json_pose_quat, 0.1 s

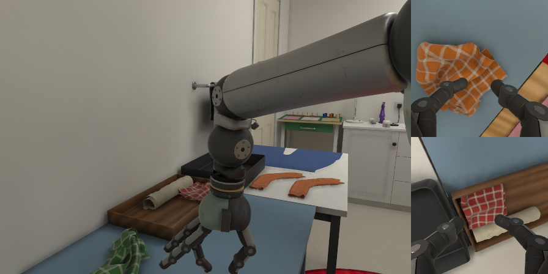R 679 -138 186, 17 25 -95, 15 95 28, 40, tips 0 -30 145, 23 102 129, 0 28 147, -23 102 129. L 470 428 113, 7 -1 -100, -92 -40 -6, 30, tips 0 24 145, 23 -102 129, 0 -23 146, -23 -101 130. Camera 283 869 448, 43 -88 -19, -90 -44 0
{"right": {"position": [0.679, -0.138, 0.186], "rotation": [0.073, 0.084, 0.985, 0.134], "gripper": 0.040, "thumb": [0.000, -0.030, 0.145], "index": [0.023, 0.102, 0.129], "middle": [0.000, 0.028, 0.147], "ring": [-0.023, 0.102, 0.129]}, "left": {"position": [0.470, 0.428, 0.113], "rotation": [0.017, -0.835, 0.548, -0.034], "gripper": 0.030, "thumb": [0.000, 0.024, 0.145], "index": [0.023, -0.102, 0.129], "middle": [0.000, -0.023, 0.146], "ring": [-0.023, -0.101, 0.130]}}

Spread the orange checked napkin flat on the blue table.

{"right": {"position": [0.665, -0.140, 0.193], "rotation": [0.091, 0.008, 0.988, 0.123], "ring": [-0.023, 0.102, 0.130]}, "left": {"position": [0.459, 0.432, 0.108], "rotation": [0.016, -0.839, 0.543, -0.028], "ring": [-0.023, -0.103, 0.129]}}
